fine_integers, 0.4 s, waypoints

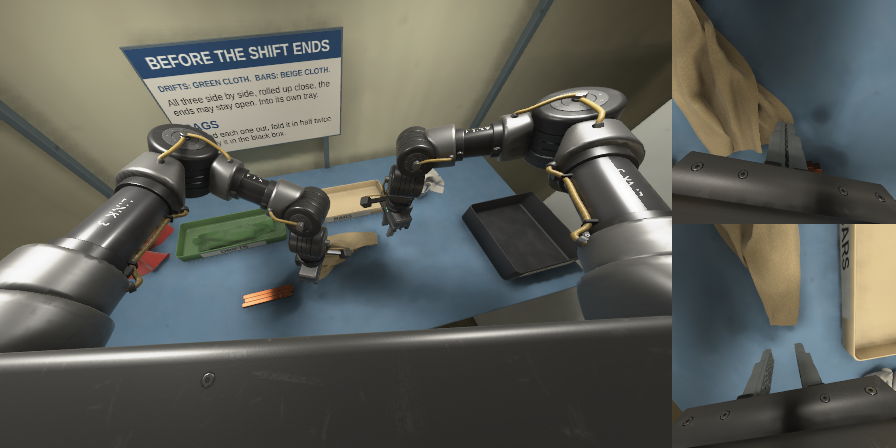R 479 -184 73, 0 0 -100, 98 19 0, 30. L 360 45 22, -1 0 -100, -97 24 1, 1. Base. Head -3 57. Camera 120 -4 669, 54 -3 -84, -5 -100 0
47910,-18397,7275,19937,24241,18,3037,35992,4487,2193,19312,-24631,-147,145,0,0,0,-507,10013

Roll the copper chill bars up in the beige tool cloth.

47885,-18407,7287,19935,24239,22,3037,35712,4557,4154,19280,-24791,-10,0,10,0,3,-516,10013
